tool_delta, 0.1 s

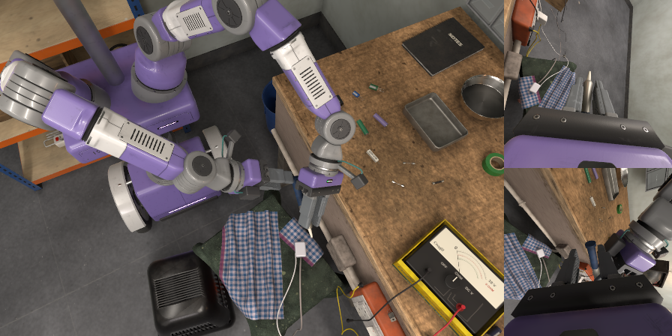R 34 782 304, 79 60 15, 60 -80 3, 36. L 96 806 215, -21 65 -73, -77 -57 -28, 22. Camera 943, -4 92 40, 100 4 0

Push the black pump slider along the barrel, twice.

R499501465500500500500 L510470493507503506478
